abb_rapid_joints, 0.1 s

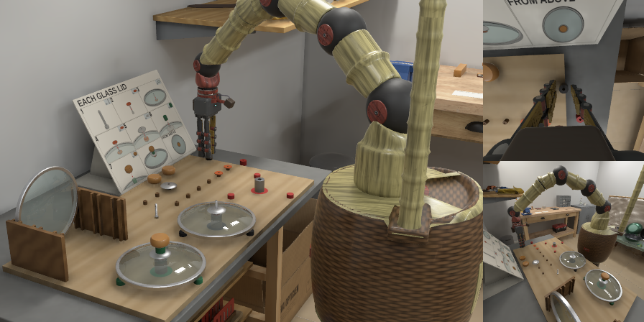R joints 35 52 12 67 0 50 -26, 634 -425 49, -1 1 -100, -17 -99 -1, 33. Torso joints 257. Base. Camera -52 1391 772, 28 -89 -37, -95 -30 1
MoveAbsJ [35.3,51.5,12.1,67.1,0.3,49.5,-25.7], vmax, fine, tool0;
g_MoveTo 32.9;
Set_torso [256.5];
Set_base [0.0,0.0,0.0];

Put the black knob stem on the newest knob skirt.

MoveAbsJ [35.4,52.0,12.3,66.9,0.3,48.8,-25.8], vmax, fine, tool0;
Set_base [0.0,-0.1,0.0];
